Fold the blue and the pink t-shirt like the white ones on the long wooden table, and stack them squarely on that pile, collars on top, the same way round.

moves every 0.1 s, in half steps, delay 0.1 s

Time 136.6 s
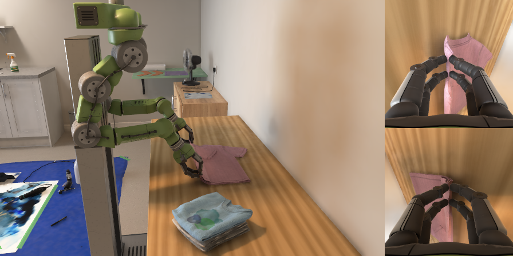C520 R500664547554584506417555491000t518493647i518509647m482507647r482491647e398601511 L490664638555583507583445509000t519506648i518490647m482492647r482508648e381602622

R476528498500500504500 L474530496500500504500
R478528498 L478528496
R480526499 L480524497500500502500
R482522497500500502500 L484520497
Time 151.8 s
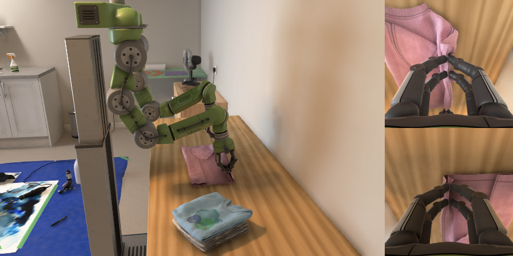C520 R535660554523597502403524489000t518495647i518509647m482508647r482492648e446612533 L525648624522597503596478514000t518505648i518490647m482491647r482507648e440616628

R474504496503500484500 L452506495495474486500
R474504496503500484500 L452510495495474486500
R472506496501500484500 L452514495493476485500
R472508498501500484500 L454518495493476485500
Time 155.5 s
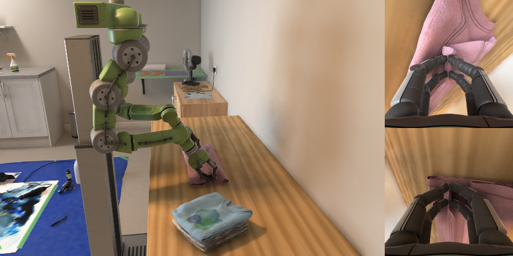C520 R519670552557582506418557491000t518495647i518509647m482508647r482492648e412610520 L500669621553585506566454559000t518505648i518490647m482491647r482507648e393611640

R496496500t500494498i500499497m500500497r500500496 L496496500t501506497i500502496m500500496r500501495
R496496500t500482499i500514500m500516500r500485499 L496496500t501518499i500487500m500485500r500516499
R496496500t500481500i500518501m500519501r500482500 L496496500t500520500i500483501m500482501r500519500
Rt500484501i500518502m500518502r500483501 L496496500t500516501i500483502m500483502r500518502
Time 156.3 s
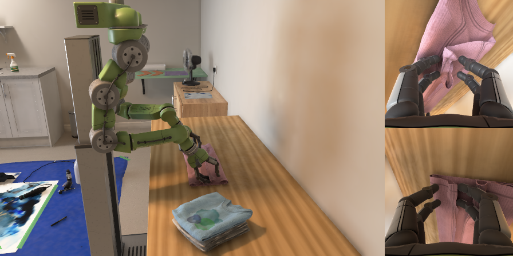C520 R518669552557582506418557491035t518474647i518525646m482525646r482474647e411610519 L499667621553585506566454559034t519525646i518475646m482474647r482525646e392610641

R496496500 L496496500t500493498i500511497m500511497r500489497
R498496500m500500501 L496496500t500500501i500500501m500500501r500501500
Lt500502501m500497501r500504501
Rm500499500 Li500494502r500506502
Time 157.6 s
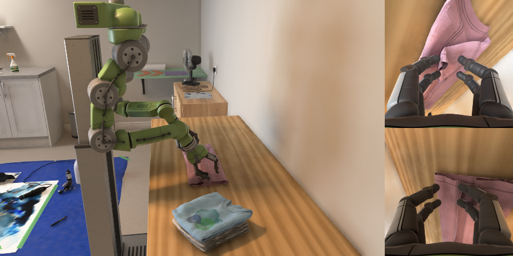C520 R517663552556582506418557492034t518475647i518525646m482524647r482475647e411609519 L495663621552585506567455559033t519524646i518475647m482475647r482525647e389608642

R498470498505516518500 L494472498505514518500
R496466500506520524500 L498468496506518522500
R492466499506520524500 L498466496506520522500
R488466499506518522500 L498466494506518522500
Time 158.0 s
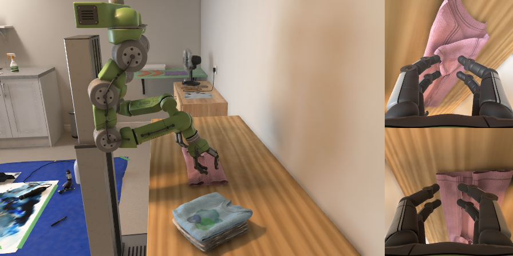C520 R516657552544590504410544505034t518475647i518525646m482524647r482475647e417610522 L494656621541591504579463549033t519524646i518475647m482475647r482525647e395611638

R486466499507516521500 L499466492505516520500
R486468499507516519500 L499468492505516518500
R488472499505514516500 L500472494503514516500
R494482500503508510500 L500482496
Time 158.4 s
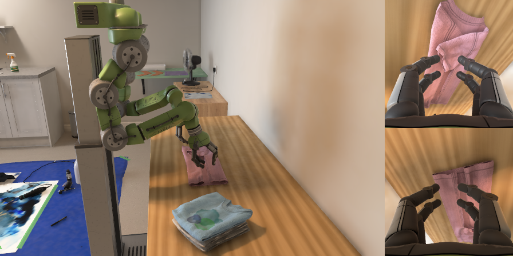C520 R513651551533594504407532517034t518475647i518525646m482524647r482475647e422610524 L493650619529596503588472538033t519524646i518475647m482475647r482525647e404614635

L500494498502502504500
R498500500500500502500
R498500500 L498500500
hold
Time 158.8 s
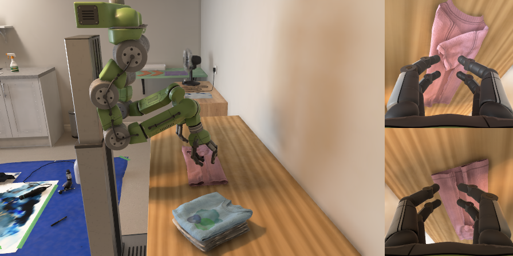C520 R513650551531595504406529518034t518475647i518525646m482524647r482475647e423609525 L493649619527596503589473537033t519524646i518475647m482475647r482525647e406614635

B500500499
B497501490
B491503474
B485505456
B481506442
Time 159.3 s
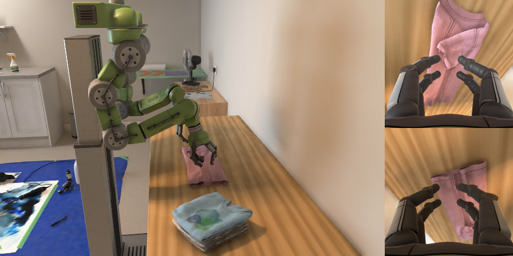C520 R510650547530595502407529522034t518475647i518525646m482524647r482475647e416609525 L494650616527596502591474533033t519524646i518475647m482475647r482525647e406614636

B478507434
B478508432
B480507438
B484506449
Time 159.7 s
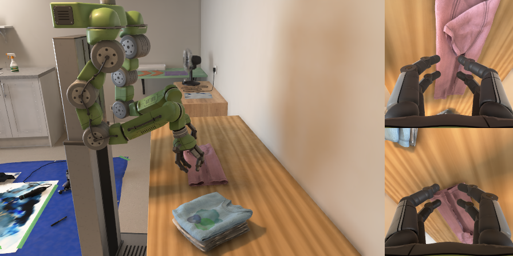C520 R492650532531595497413530539034t518475647i518525646m482524647r482475647e397609528 L489649602528596497595473516033t519524646i518475647m482475647r482525647e408614639

B488504465
B494502483
hold
hold
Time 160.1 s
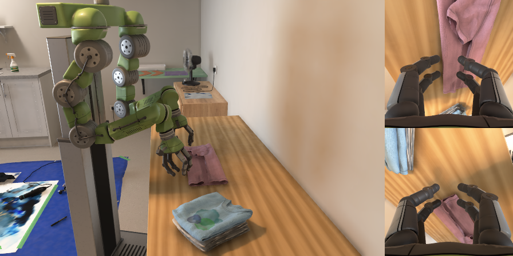C520 R484649527531595494417530546034t518475647i518525646m482524647r482475647e391609530 L487649597527596494596473508033t519524646i518475647m482475647r482525647e409614640

hold
hold
hold
hold
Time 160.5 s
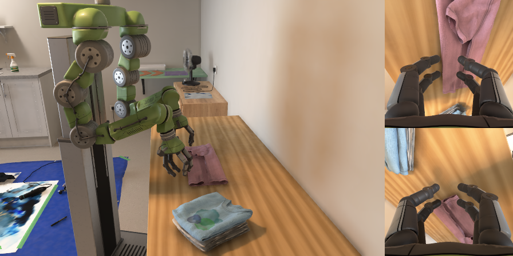C520 R485650527530595494416529546034t518475647i518525646m482524647r482475647e391609530 L487649597527596495596473508033t519524646i518475647m482475647r482525647e409614639

R501498512502506501500 L515498488500510502500
R503500522502512501500 L533500475503518503500
R509500527505518503500 L545500468503524503500
R509500529505518503500 L547500465503526503500
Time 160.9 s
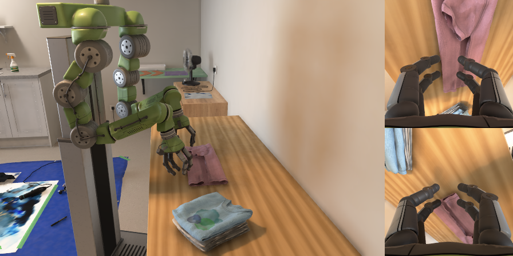C520 R485650530529596494420528553034t518475647i518525646m482524647r482475647e393610529 L492649593525597493597475497033t519524646i518475647m482475647r482525647e416616635

R509500529505520503500 L548498463503530503500
R506500532507520504500 L548498463503530505500
R508500531507522504500 L548500461503532505500
R508500531507524504500 L547498459501534506500
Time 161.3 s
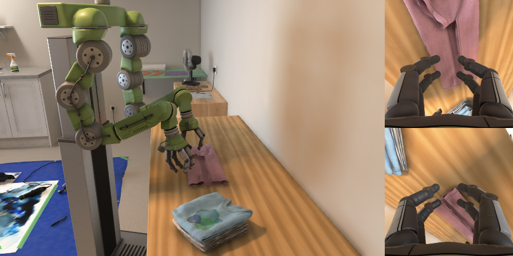C520 R487650536526596494426524564034t518475647i518525646m482524647r482475647e398611528 L501649586520598491595479479033t519524646i518475647m482475647r482525647e429617627

R509500529507524504500 L547500459501536506500
R509500527507524504500 L547500459503536505500
R509500527507526504500 L545500460503536505500
R508502525507526504500 L542500461503538505500
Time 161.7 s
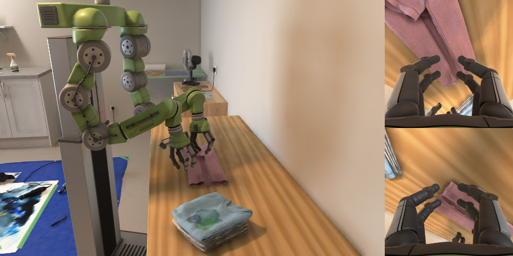C520 R489650542521597494438518577034t518475647i518525646m482524647r482475647e404611529 L511650577513599489587484454033t519524646i518475647m482475647r482525647e443615619

R508502523507526504500 L540500461503540505500
R509502520507526504500 L538500462503540503500
R509502518507528504500 L536500462503540505500
R510502516509528504500 L532500463503540505500
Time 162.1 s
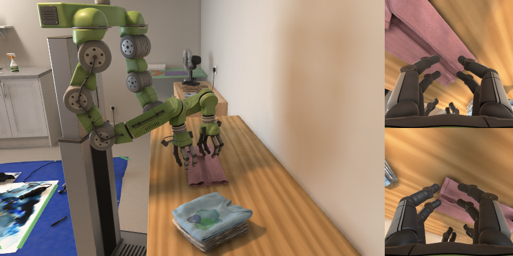C520 R491651546517598495454512588034t518475647i518525646m482524647r482475647e409612530 L520650569505599490572489431033t519524646i518475647m482475647r482525647e454611612

R510502514509528504500 L530500465503540505500
R509502512509528504500 L527502466503540505500
R509504510507528504500 L521504468503540505500
R508504508508526506500 L517504471503540505500
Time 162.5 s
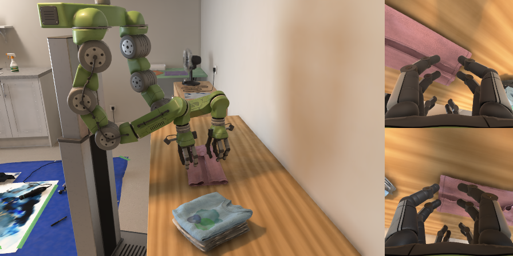C520 R493652549514599498473505596034t518475647i518525646m482524647r482475647e414612531 L526651562498600492549494413033t519524646i518475647m482475647r482525647e464605605

R508504506507524504500 L516502473503540505500
R507506502507520504500 L512502474503538505500
R508510498505512503500 L508504475503536505500
R507514496503504503500 L504506476503532503500
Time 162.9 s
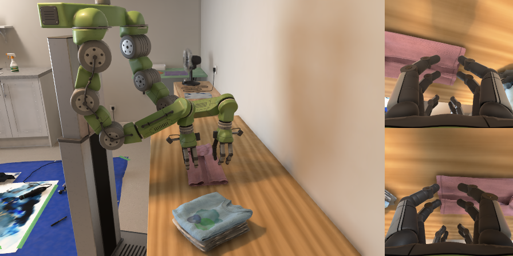C520 R495653550510600501488500599034t518475647i518525646m482524647r482475647e417612532 L529652556491600497523499403033t519524646i518475647m482475647r482525647e471600599

R507520496503500503500 L501510479502520501500
R509524494503498503500 L497518482503506497500
R508528492503500503500 L496528484505500495500
R506528490 L496532484
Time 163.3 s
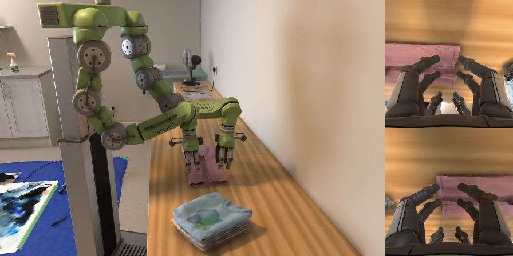C520 R497658549507600503489497599034t518475647i518525646m482524647r482475647e419613532 L529656552491600501511502401033t519524646i518475647m482475647r482525647e472598595

R505528488502500501500 L493536487503500497500
R507526488 L491536488503500497500
R505526486502500501500 L489534490503500495500
R503522489500500502500 L490530494
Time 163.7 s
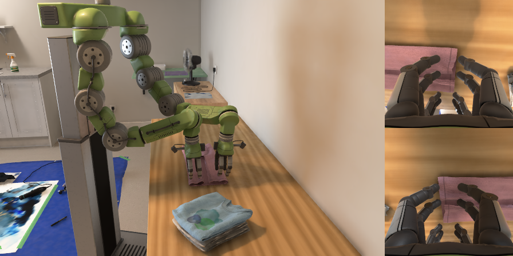C520 R499664546506600505489496599034t518475647i518525646m482524647r482475647e420614532 L529663549493600504511504401033t519524646i518475647m482475647r482525647e471598593

R500514494500500502500 L493516498501500498500
hold
L498498500
hold
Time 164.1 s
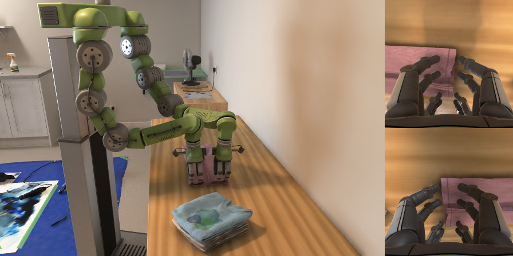C520 R499666545504600506489495599034t518475647i518525646m482524647r482475647e420614532 L528666548494600505511505401033t519524646i518475647m482475647r482525647e471598593

L498500500
R499504502 L500504502
R500510502 L500510502
R499516502 L500514502
R498516500 L499516502
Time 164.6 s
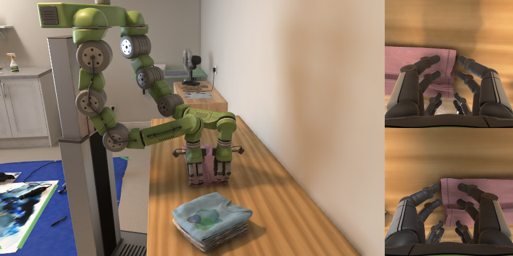C520 R499668545504600505489495599034t518475647i518525646m482524647r482475647e420614532 L528668548494600505511505401033t519524646i518475647m482475647r482525647e471598593

R498514500 L499516502500500498500
R499512502500500500500 L499514502
R499514502 L499512502
R499514502 L499512502
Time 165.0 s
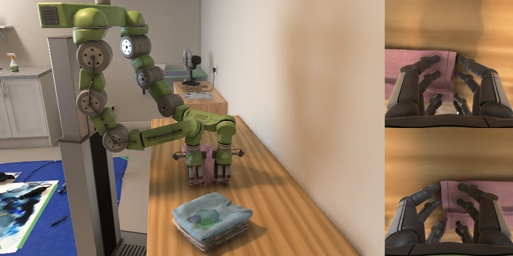C520 R499671545504600505489495599034t518475647i518525646m482524647r482475647e420614532 L528672548495600505511505401033t519524646i518475647m482475647r482525647e471598593

L499508502
R498504500
Rm500501500
hold
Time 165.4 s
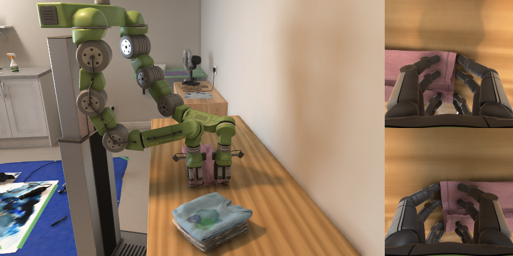C520 R499672545504600506489495599034t519475646i518524646m482524646r482475647e420614532 L528672548495600505511505401033t519524646i518475646m482475647r482525647e471598593

Ri500501501
Rt500503500i500498501m500497500r500503500 Lt500497500i500503500m500503500r500496500
R499504504498500500500t500505500i500496500m500496500r500505500 L497504505t500495500i500505500m500505500r500495500
R498504507m500496500 L498504509498500500500r500495500
R498504509t500505500i500496500m500496500r500505500 L499504511t500495500m500505500r500495500
R496504509498500500500t500505500i500497501m500496500r500505500 L497504511498500500500t500495500i500504500m500505500r500495500
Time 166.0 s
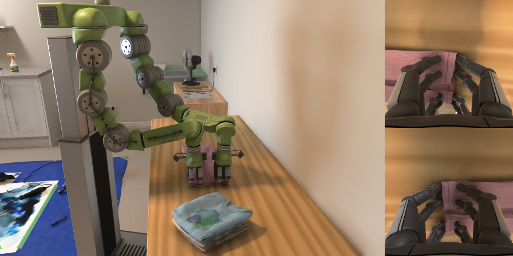C520 R499672546504600505489495599026t519479646i518521646m482521646r482479647e421614532 L528672549495600504511505401025t519520646i518479646m482479647r482520647e471599594

R496504509496500499500i500497501m500496500r500505500 L497504511498500500500i500504501m500505500r500495500
R496504509t500505500i500497501m500496501r500505500 L497504511496500501500t500495500i500503501m500505500r500494500
R496504509t500505500i500497501r500505500 L497504511t500495500i500503501m500504500r500494500
R496504509498498500500t500505500i500498501m500496500r500505500 L497504511t500495500i500503501m500505500r500494500
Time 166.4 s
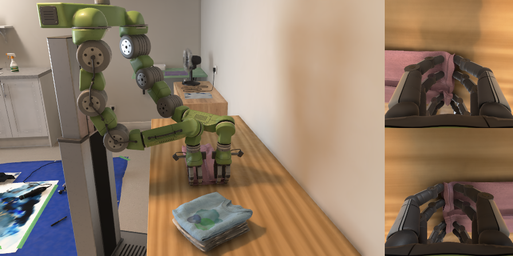C520 R499672548504600504489497599014t519485646i518515645m482516646r482484647e421614532 L528672551495600503511503401014t519514647i518485646m482484646r482515647e470601596

Rt500505500i500498501m500496500r500505500 Lt500495500i500503501r500494499
Rt500505500i500498501m500496500r500505500 Lt500495500i500503501m500504500r500493499
Rt500505500m500496501r500506500 Lt500495500i500503501m500505500r500494499
Rt500506499i500498501m500496500r500506499 Lt500494500i500504501m500505500r500494500
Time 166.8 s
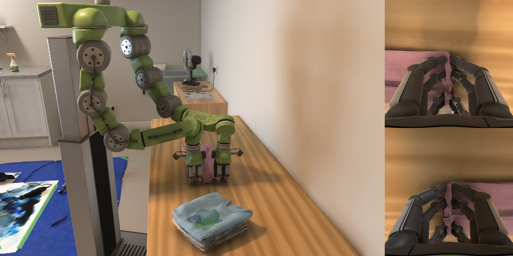C520 R499672549504600503488497599005t518490647i518511646m482511647r482489647e421614532 L528672552495600502512503401005t518509647i518488646m482488647r482509647e470601596

Rt500506499i500497501m500495500r500507499 Lt500494499i500505500m500506499r500494499
Rt500507499m500494499r500507499 Lt500493499i500500499m500507499r500493499
Rt500502499i500501500m500498499r500507499 Lt500497498i500500499m500502499r500492498
Rt500508496i500492497m500489495r500511495 Lt500492496i500510497m500510496r500489495
Rt500518491i500478490m500475488r500524487 Lt500483491i500524490m500524488r500476487
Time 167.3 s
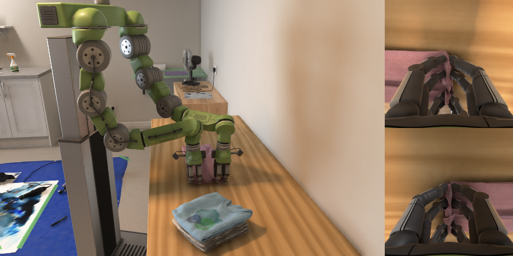C520 R499672549504600503488497599002t518493647i518511646m482511647r482493648e421614532 L528672551495600502512503401002t518506647i518488647m482488647r482507648e470601596

Rt500526485i500467481m500464478r500534477 Lt500475486i500535481m500535479r500466477
Rt500527484i500465479m500462476r500536475 Lt500473484i500537478m500537477r500464475
Rt500526484m500463477r500536476 Li500536478
R498500499r500535476 L497502503
R496490501i500466480 L497492503498500500500
R497478503500502498500 L497478505
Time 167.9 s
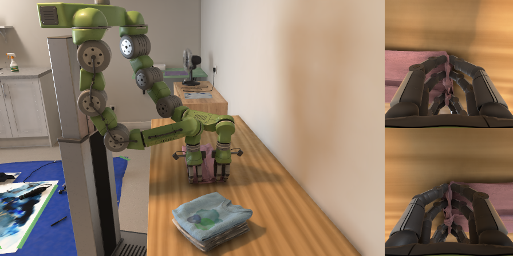C520 R499672549504600503488497599000t518494647i518510646m482510647r482493647e421614532 L528672552495600502511503401001t518506647i518489646m482489647r482506647e469601596

R497468505499502496500 L498466507
R496462507499500496500 L496460509
R497460511499500496500 L496460509498500500500
R495460514499500494500 L497460511499500502500
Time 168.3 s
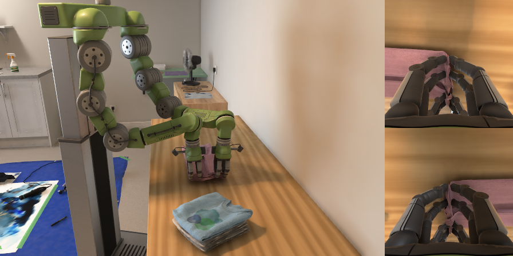C520 R499665550506600503489498599000t518494647i518510646m482510647r482493647e420614532 L528665553495600501512502401001t518506647i518489646m482489647r482506647e468602598

R497458513499500494500 L498458515
R496458516499500494500 L498458517499500502500
R495460520500500494500 L499460519499500502500
R495464522500500492500 L497464521499500504500
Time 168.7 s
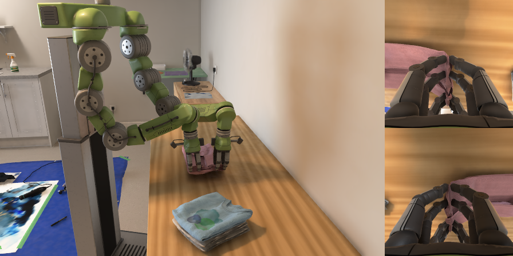C520 R498657552511599502489499599000t518494647i518510646m482510647r482493647e419613533 L527657556494600500512501401001t518506647i518489646m482489647r482506647e468602600

R495466522500500492500 L495464522
R495468522499500494500 L495468522499500502500
R495470522499500496500 L497472521
R496480517499500496500 L498478517
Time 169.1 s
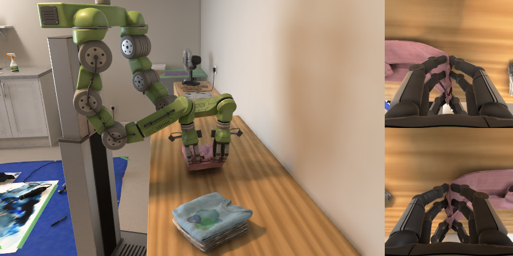C520 R498650557516599501489500599000t518494647i518510646m482510647r482493647e418612533 L527650560492600499512500401001t518506647i518489646m482489647r482506647e468601602

R496490509
L497496503
hold
hold
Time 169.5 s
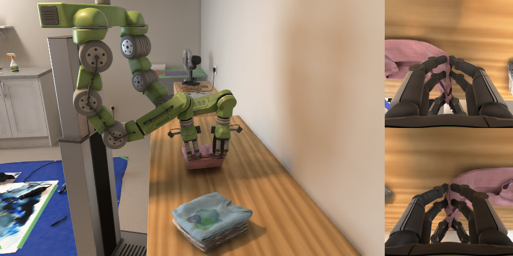C520 R497648559517599501489501599000t518494647i518510646m482510647r482493647e418612533 L527648562492600499512500401001t518506647i518489646m482489647r482506647e467601602

hold
hold
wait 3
B500502500
B497508500
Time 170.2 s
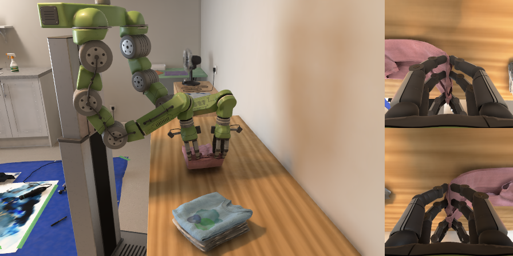C520 R497648559517599501489501599000t518494647i518510646m482510647r482493647e418612534 L527648562492600499511500401001t518506647i518489646m482489647r482506647e468601603

L497498503 B494519500
B490531500
L497496511498500500500 B486542500
B483551500
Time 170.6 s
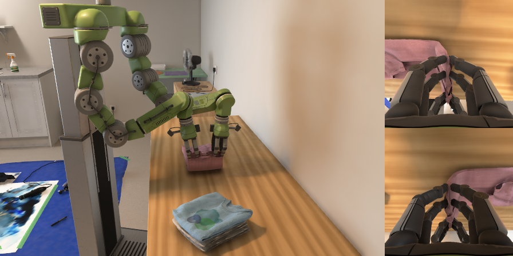C520 R496648570517599502489500599000t518494647i518510646m482510647r482493647e417612545 L525648573492600499511500401001t518506647i518489646m482489647r482506647e466601615

B481558500
R499498502 B480562500
B479563500
B479563500
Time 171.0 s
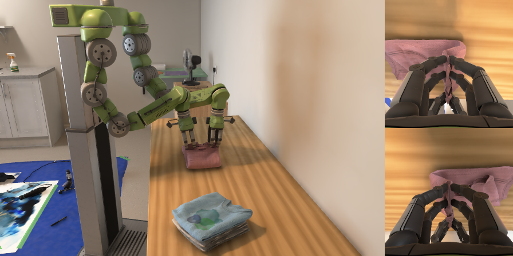C520 R493648597517599501489501599000t518494647i518510646m482510647r482493647e414612571 L522648600491600499512500401001t518506647i518489646m482489647r482506647e463601640

B480561499
B482555500
B484547500
L494498493 B486538500
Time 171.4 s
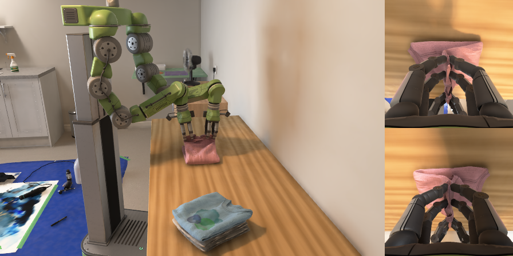C520 R490648622517599501489501599000t518494647i518510646m482510647r482493647e409612595 L519648625491600498511499401001t518506647i518489646m482489647r482506647e460601665

B490528500
B495517500
hold
hold
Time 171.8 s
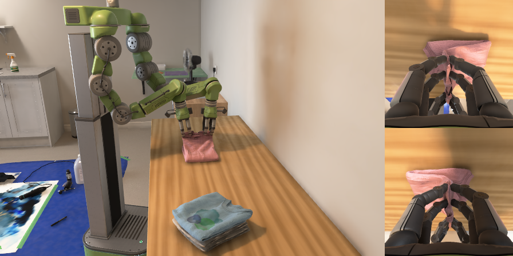C520 R489648630517599501489501599000t518494647i518510646m482510647r482493647e409612604 L518648633491600498511499401001t518506647i518489646m482489647r482506647e459601673

hold
hold
hold
hold
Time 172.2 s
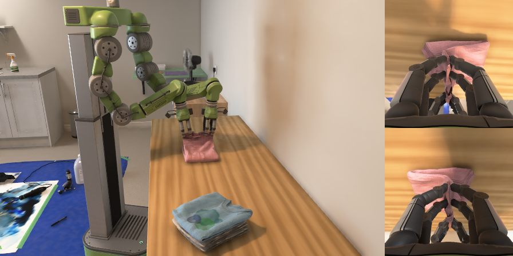C520 R489648629517599501489501599000t518494647i518510646m482510647r482493647e409612603 L518648632491600499511500401001t518506647i518489646m482489647r482506647e459601673

hold
hold
hold
R496504501498500499500 L496504501498500500500
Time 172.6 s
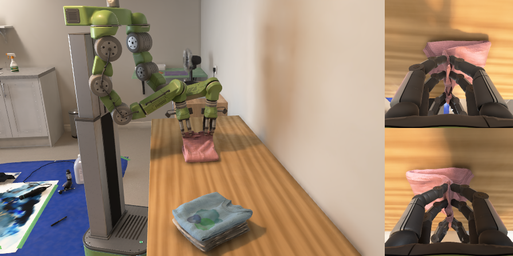C520 R489648629517599501489501599000t518494647i518510646m482510647r482493647e409612604 L518648632491600499511500401001t518506647i518489646m482489647r482506647e459601673

R495510505495500495500 L496508507494500500500
R495514512492500494500 L495514514490500501500
R495516512492498494500 L495516514490500501500
R495518512490498492500 L495518512490500501500
